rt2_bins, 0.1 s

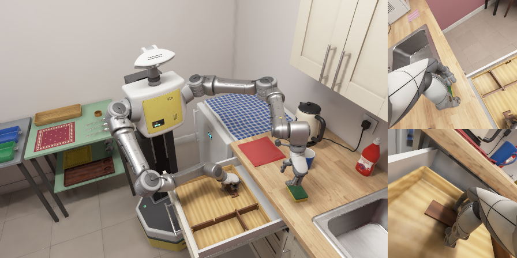R 476 196 770, 0 0 -100, 27 96 0, 33, tips 14 17 123, 16 84 125, 7 47 80, -11 44 72. L 743 283 1065, -40 -4 -92, -91 12 39, 39, tips 14 -23 134, 25 -78 135, 7 -78 135, -11 -44 71. Base. Camera 1227 -428 1955, -69 38 -61, 52 85 -6

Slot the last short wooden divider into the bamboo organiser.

0 128 128 128 128 128 128 189 128 130 128 128 125 128 128 128 128 128 128 128 128 128 128 128 128 128 159 128 128 128 128 128 128 128 128 128 128 128 128 128 128 128
